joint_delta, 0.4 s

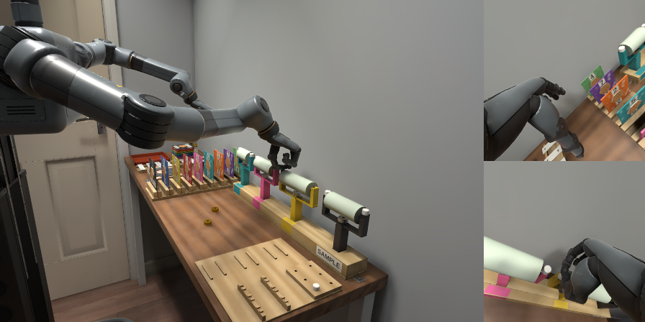R joints 55 40 -60 81 36 -62 61, 717 -138 167, 1 1 -100, 100 -6 1, 0, tips 17 39 105, 24 49 107, 6 45 63, -14 43 57. L joints 55 95 -70 100 -101 37 -150, 562 362 209, 0 0 -100, -100 -2 0, 96, tips 17 13 122, 29 -106 123, 6 -107 125, -18 -107 121. Torso joints 739. Base. Camera 325 -980 476, 28 92 -29, 96 -28 2

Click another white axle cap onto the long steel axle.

R497527520539506456517514t500485504i502519503m500499509r500499508 L500504500503501500501500
